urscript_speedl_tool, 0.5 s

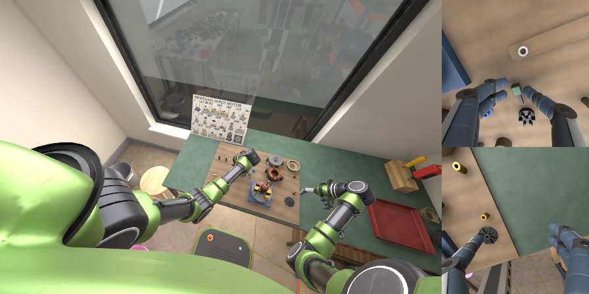R 491 802 217, 3 100 -1, 84 -3 -53, 108, tips 0 -63 145, 12 62 146, -12 62 146. L 120 872 410, 9 99 -7, -73 11 67, 24, tips 0 21 145, 12 -20 146, -12 -20 146. Base. Camera 912, 0 82 57, 100 0 0

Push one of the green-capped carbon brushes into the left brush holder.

speedl(in_tool([0.000, 0.000, 0.000, 0.00, 0.00, 0.00]), a=5) # right
rq_move(37) # right
set_thumb([0.000, 0.000, 0.000]) # right
set_index([0.000, 0.000, 0.000]) # right
set_middle([0.000, 0.000, 0.000]) # right
speedl(in_tool([0.000, 0.001, 0.012, 0.00, 0.00, 0.00]), a=5) # left
rq_move(206) # left
set_thumb([0.000, 0.000, 0.000]) # left
set_index([0.000, 0.000, 0.000]) # left
set_middle([0.000, 0.000, 0.000]) # left
set_base([0.000, 0.000, 0.000])
